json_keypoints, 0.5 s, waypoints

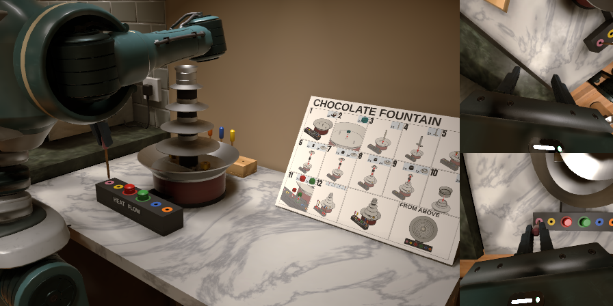R 276 85 166, 30 5 -95, 18 -98 0, 13. L 408 280 212, 4 -8 -100, -86 -50 1, 64. Base. Camera -318 -813 487, 73 60 -32, 64 -77 1
{"right": {"points": [239.7, 79.0, 279.9, 272.6, 101.7, 165.5, 278.5, 69.0, 165.6]}, "left": {"points": [404.1, 289.3, 331.6, 372.2, 258.9, 212.4, 444.7, 301.0, 211.8]}, "base": [0.0, 0.0, 0.000]}

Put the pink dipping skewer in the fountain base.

{"right": {"points": [238.7, 77.6, 273.7, 271.9, 99.2, 159.3, 277.4, 68.5, 159.4]}, "left": {"points": [404.2, 289.3, 331.6, 372.2, 258.9, 212.4, 444.8, 301.0, 211.7]}}
